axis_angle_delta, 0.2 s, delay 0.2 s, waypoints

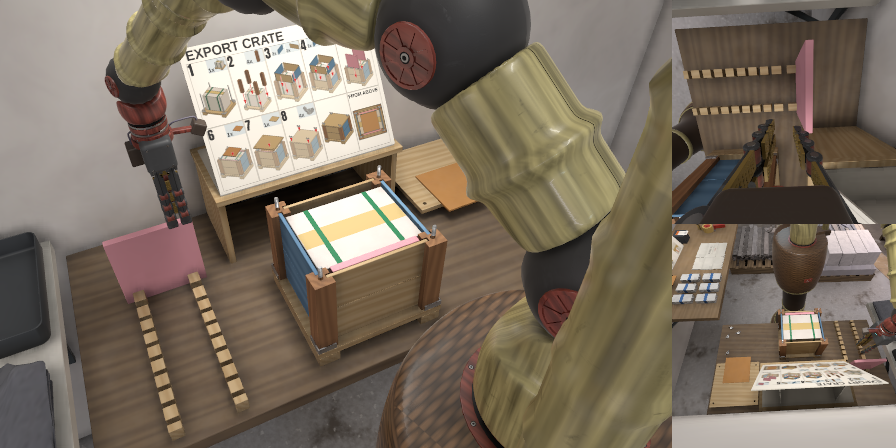R 768 60 247, 0 -1 -100, 96 -29 0, 29. Base. Camera -40 346 917, 57 -48 -67, -67 -75 -3

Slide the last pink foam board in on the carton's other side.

position: 6.3 4.1 -2.1; rotation: 0.57 -0.61 0.56 1.1
base: 0.0 0.0 0.0
